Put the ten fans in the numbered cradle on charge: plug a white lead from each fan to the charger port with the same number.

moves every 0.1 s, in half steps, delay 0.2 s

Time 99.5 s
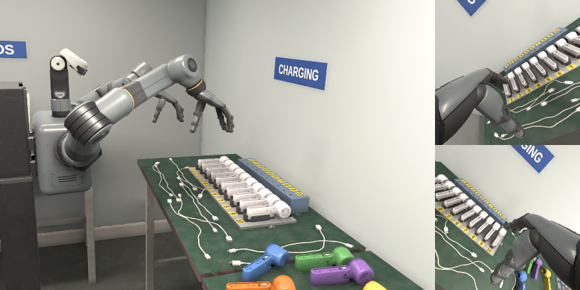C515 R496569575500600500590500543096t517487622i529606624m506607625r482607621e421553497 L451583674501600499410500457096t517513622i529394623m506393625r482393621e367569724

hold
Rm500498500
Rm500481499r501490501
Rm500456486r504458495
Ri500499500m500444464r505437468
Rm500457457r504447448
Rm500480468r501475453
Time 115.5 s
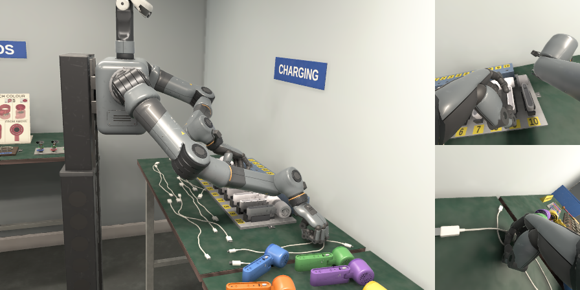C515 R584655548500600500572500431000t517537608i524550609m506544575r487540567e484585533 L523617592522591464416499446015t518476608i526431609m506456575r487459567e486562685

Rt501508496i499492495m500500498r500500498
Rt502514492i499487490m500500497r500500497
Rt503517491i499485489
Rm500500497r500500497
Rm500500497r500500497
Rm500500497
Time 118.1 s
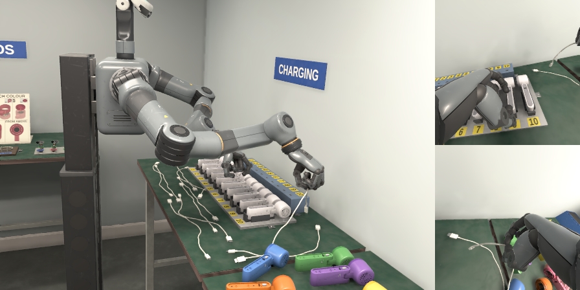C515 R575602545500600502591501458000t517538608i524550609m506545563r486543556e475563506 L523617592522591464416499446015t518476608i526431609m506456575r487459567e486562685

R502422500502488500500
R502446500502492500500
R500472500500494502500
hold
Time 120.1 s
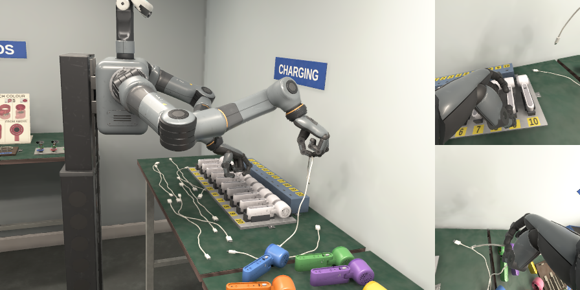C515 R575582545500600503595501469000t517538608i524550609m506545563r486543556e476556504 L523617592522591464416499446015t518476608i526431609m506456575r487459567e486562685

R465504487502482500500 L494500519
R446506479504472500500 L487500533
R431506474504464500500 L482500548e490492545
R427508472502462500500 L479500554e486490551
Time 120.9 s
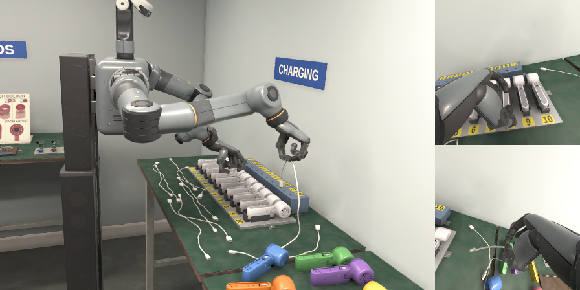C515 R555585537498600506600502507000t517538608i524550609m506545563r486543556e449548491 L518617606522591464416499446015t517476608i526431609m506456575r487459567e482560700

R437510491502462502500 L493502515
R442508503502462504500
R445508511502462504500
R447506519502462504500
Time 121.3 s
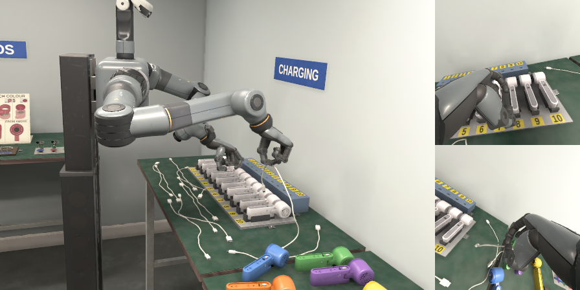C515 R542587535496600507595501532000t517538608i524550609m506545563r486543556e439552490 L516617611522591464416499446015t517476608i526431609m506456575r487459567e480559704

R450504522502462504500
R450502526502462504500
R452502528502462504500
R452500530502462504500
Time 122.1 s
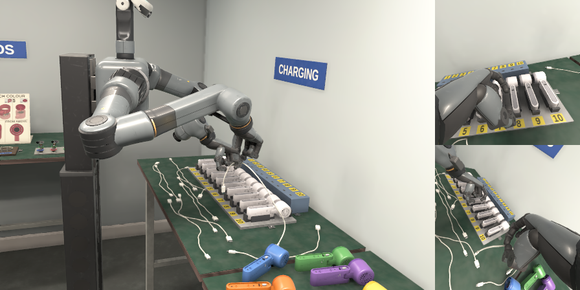C515 R519588546488599505560503580000t517538608i524550609m506545563r486543556e431559491 L516617611522591464416499446015t517476608i526431609m506456575r487459567e480559704

R455498538502462504500
R455498540500462504500
R457498540500462504500
R465498533500468504500
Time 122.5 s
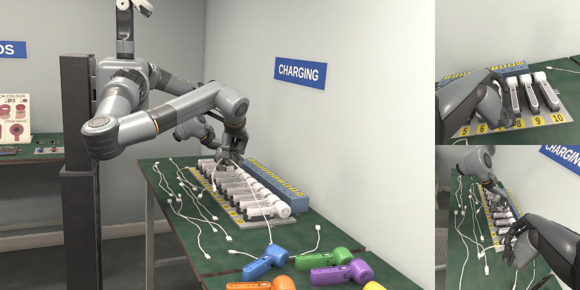C515 R509588554485599502534504594000t517538608i524550609m506545563r486543556e434559491 L516617611522591464416499446015t517476608i526431609m506456575r487459567e480559704

R472496527500476504500
R483480516500486502500
R494462505
R500456500e512484497
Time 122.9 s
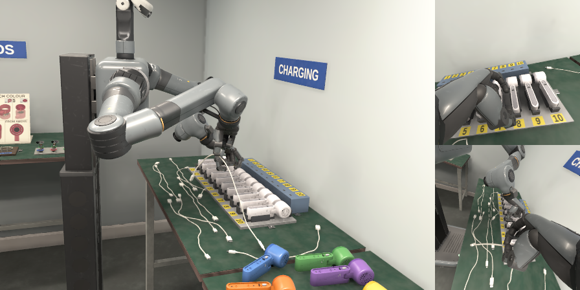C515 R502587560482598498512504599000t517538608i524550609m506545563r486543556e437558491 L516617611522591464416499446015t517476608i526431609m506456575r487459567e480559704

R502460498
R515462493
R529464485
R537466483
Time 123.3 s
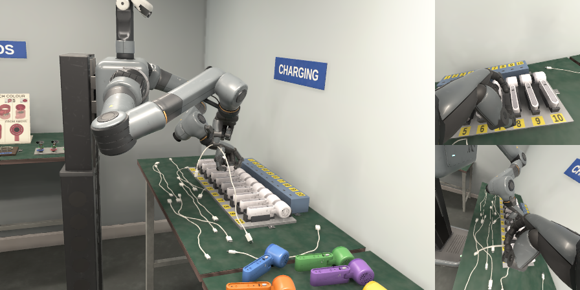C515 R502579560483598498511504599000t517538608i524550609m506545563r486543556e439556491 L516617611522591464416499446015t517476608i526431609m506456575r487459567e480559704

R535468483
R521464488
R506460495
R498456500
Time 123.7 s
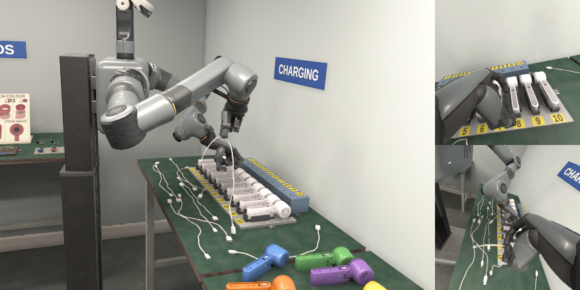C515 R509571557482598498512504599000t517538608i524550609m506545563r486543556e446551490 L516617611522591464416499446015t517476608i526431609m506456575r487459567e480559704

R498458500 L498500498
R500464502 L497508484
R502474500 L495518464
R502486498 L491530441e515526442
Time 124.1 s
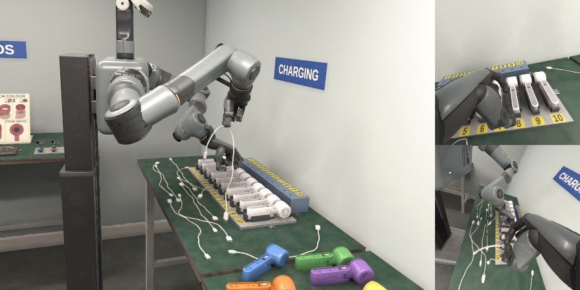C515 R509562556483598498512504599000t517538608i524550609m506545563r486543556e449548490 L516617610522591464416499446015t517476608i526431609m506456575r487459567e480560702

L487538425e515532424
L485542417e511536417
L485544417500502500500e505534417
L485540423e499530422
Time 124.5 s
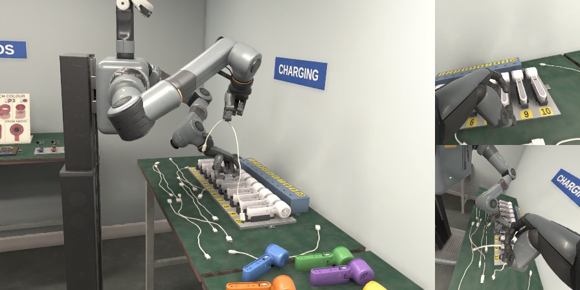C515 R509559556482598498512504599000t517538608i524550609m506545563r486543556e449547490 L514623599522591464416499446015t517476608i526431609m506456575r487459567e483565692

L486534433e494524432
L490524451e494516450
L493516468
L497508486
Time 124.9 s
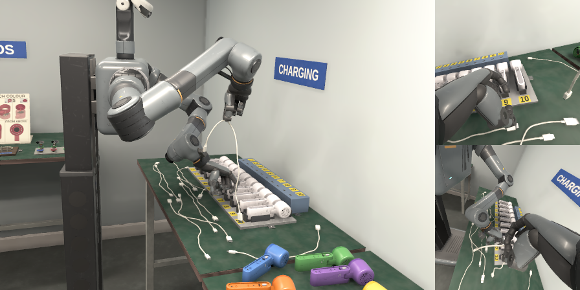C515 R509559556482598498512504599000t517538608i524550609m506545563r486543556e449547490 L511633581521591464415499447015t517476608i526431609m506456575r487459567e482572672

hold
hold
hold
hold
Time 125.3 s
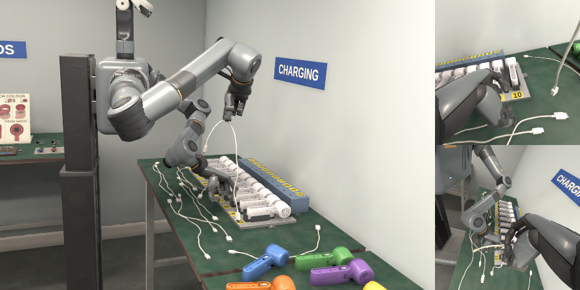C515 R509559556482598498512504599000t517538608i524550609m506545563r486543556e449547490 L510634578521591464415499447015t517476608i526431609m506456575r487459567e482573670

hold
hold
hold
hold
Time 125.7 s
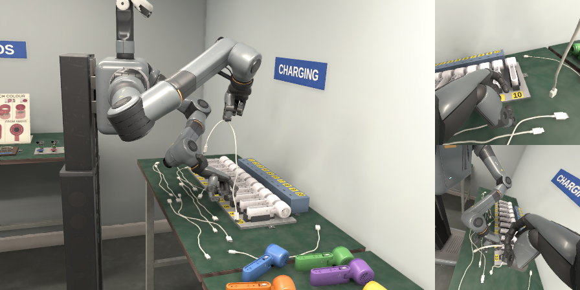C515 R509559556482598498512504599000t517538608i524550609m506545563r486543556e449547490 L510634578521591464415499447015t517476608i526431609m506456575r487459567e482573670

hold
hold
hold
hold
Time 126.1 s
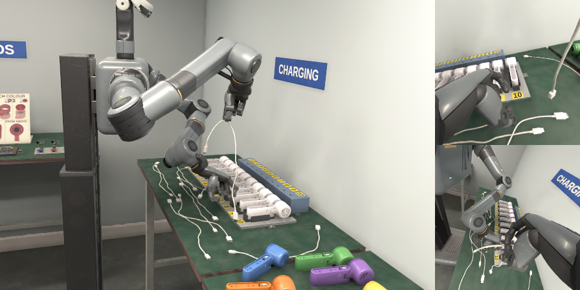C515 R509559556482598498512504599000t517538608i524550609m506545563r486543556e449547490 L510634578521591464415499447015t517476608i526431609m506456575r487459567e482573670

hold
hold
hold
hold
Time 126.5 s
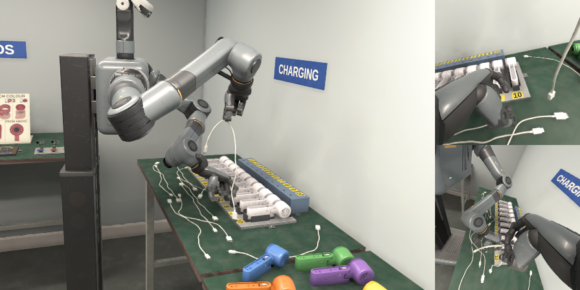C515 R509559556482598498512504599000t517538608i524550609m506545563r486543556e449547490 L510634578521591464415499447015t517476608i526431609m506456575r487459567e482573670

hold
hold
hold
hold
R500500502500506500500 L506504481496504498500
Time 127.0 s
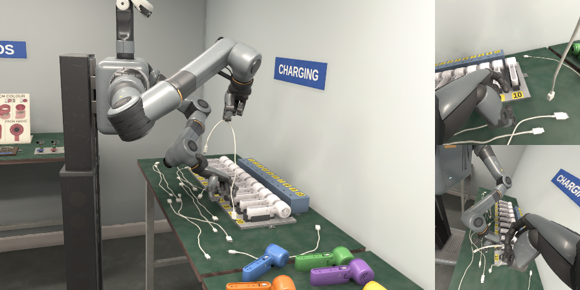C515 R509559556482598498512504599000t517538608i524550609m506545563r486543556e449547490 L510634578521591464415499447015t517476608i526431609m506456575r487459567e482573670

R500500504500512500500 L515508463492506497500e490516483
R501500506500518500500 L521514444488508495500e482528473
R501500506500520500500 L526516435485510493500
R500500504500518500500 L521512446487510493500
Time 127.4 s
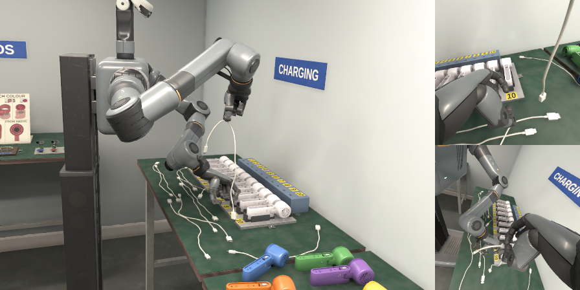C515 R510559557482598499520504598000t517538608i524550609m506545563r486543556e448548490 L513636571522588458413497450015t517476608i526431609m506456575r487459567e480576667

R500500502500512498500e490500499 L513508465492506497500
L505504486496504498500
L502500498
R500498502
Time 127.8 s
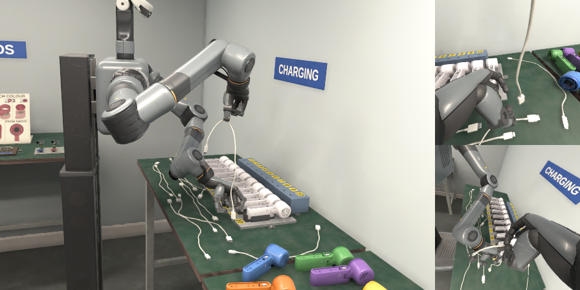C515 R510559558483598501529504596000t517538608i524550609m506545563r486543556e446548490 L516638562522585452411497454015t517476608i526431609m506456575r487459567e479577662

hold
hold
hold
hold
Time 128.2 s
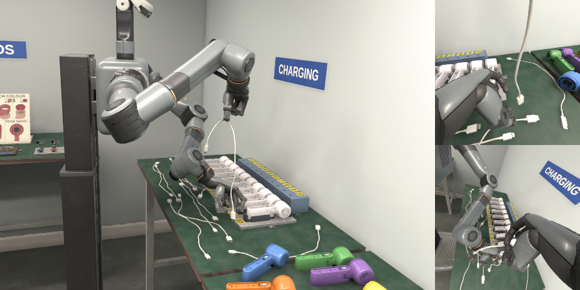C515 R510559558483599501528504596000t517538608i524550609m506545563r486543556e446548490 L516638562522585451411497455015t517476608i526431609m506456575r487459567e479577662

hold
hold
L504502480500492502500t500495500i500505500
L509506461503484506500
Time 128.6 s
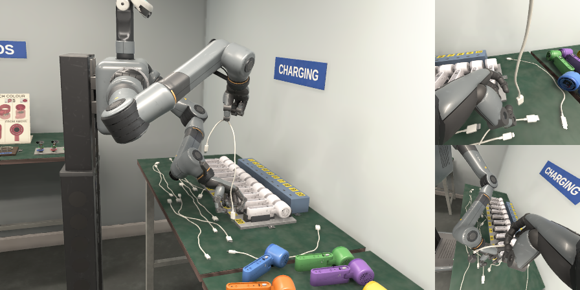C515 R510559558483599501528504596000t517538608i524550609m506545563r486543556e446548490 L516638562522585451411497455015t517476608i526431609m506456575r487459567e479577662

L505502465503482508500
L502498480503482506500i500505500
L499500494502488504500i500505500
Lt500499500e499494490
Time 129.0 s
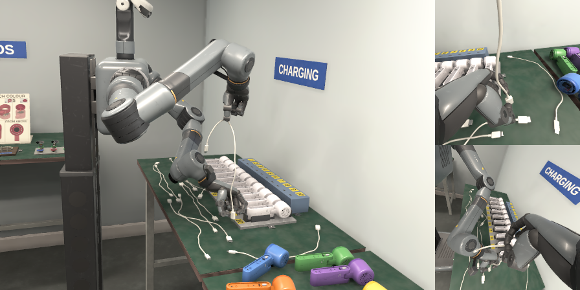C515 R510559558483599501528504596000t517538608i524550609m506545563r486543556e446548490 L518638556523586455416494446008t518471608i526436609m506456575r487459567e476579653

Lt500498500i500505500
L500498500t500497500i500505500
Lt500497500i500505500
Lt500496500i500505500
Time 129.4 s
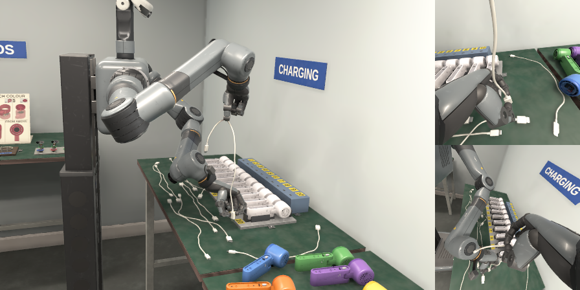C515 R510559558483599501528504596000t517538608i524550609m506545563r486543556e446548490 L518638556524587456418494443003t518469608i525443609m506456575r487459567e475578650

Lt500496500i500505500
Lt500498499i500502499m500500499r500500499
Lt501493496i499507495m500500497r500500497
Lt502487493i499511491
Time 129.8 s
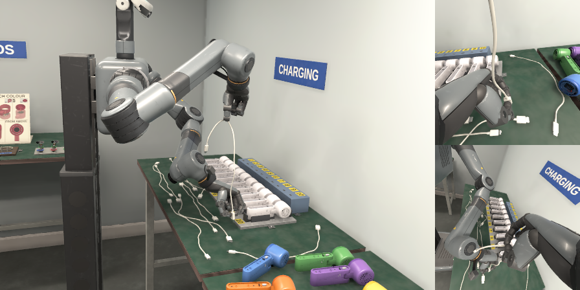C515 R510559558483599501528504596000t517538608i524550609m506545563r486543556e446548490 L518638556524587456418494443000t517467608i524447610m506456575r487459567e475578650

Lt503486492i499513490m500500497r500500497
R500502504 L499496510t503484492i499515490m500500497r500500497
R502508518 L497486532502502500500m500500497r500500497
R505514534498498498500 L497476560m500500497r500500497
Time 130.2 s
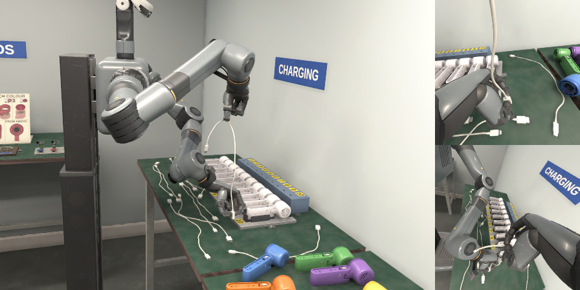C515 R510559558483599501528504596000t517538608i524550609m506545563r486543556e446548490 L518638556524587456418494443000t517465607i525447609m506456571r487459563e475578651

R515520553498496496500 L502468586504502502500m500500497r500500497e526490586
R524524564500496496500 L509466600506504501500e524480596
R534526565500496496500 L521464603506504499500m500500497r500499497e521474599
R543524558499496494500 L535468597506502499500e514470593
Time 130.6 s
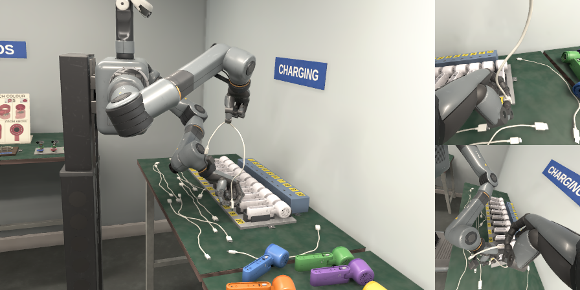C515 R512563566484599499527505596000t517538608i524550609m506545563r486543556e449544490 L518633570523588458417495444000t517465607i524447609m506456568r487459560e479577663

R555520549501498494500e560486519 L552474592506502501500m500500497r500499498
R564516543502498496500e574528524 L567480582
R568514538502498496500 L580486569504502502500
R571512532 L591494558m500499499r500499499
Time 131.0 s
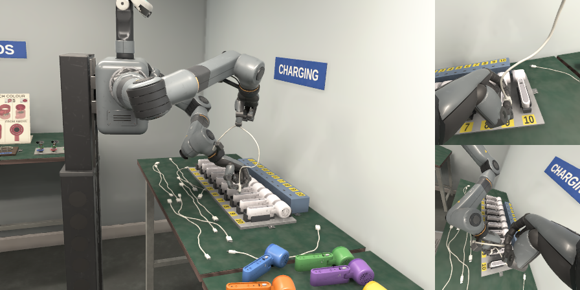C515 R524568579487599499524504597000t517538608i524550609m506545563r486543556e464537495 L529626593522589461416497446000t517465607i524447609m506456565r487458557e482569686

R571512528500498498500 L600500545502502500500e507478515
R565510526500498498500 L604504537e512478499
R558510523500498496500 L605504533502500500500e513484487
R552512518 L599508530e510490479
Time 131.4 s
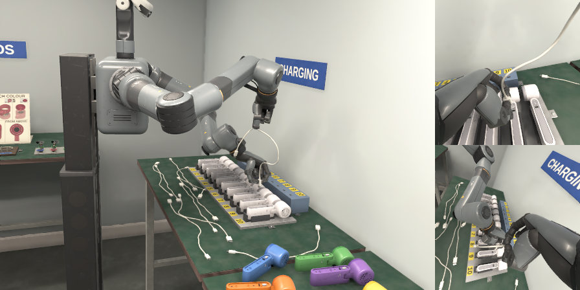C515 R539571585488599498523504597000t517538608i524550609m506545563r486543556e479546503 L550626604521590463415497447000t517465607i524447609m506455564r486457556e483564690

R543514514 L589512526502500498500e510494473
R535516513 L576516521e508498471
R525518510 L558520517
R515516507 L541522510
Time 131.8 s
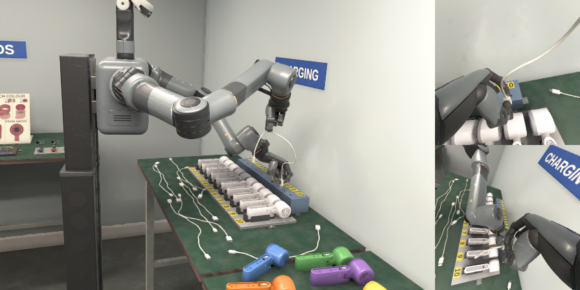C515 R549574588490599498522504597000t517538608i524550609m506545563r486543556e486549510 L570629610521591464415498447000t516465607i524447609m506455564r486457556e486562685

R506512503 L523522506500500500500
R502508500500500498500 L506516501
hold
hold
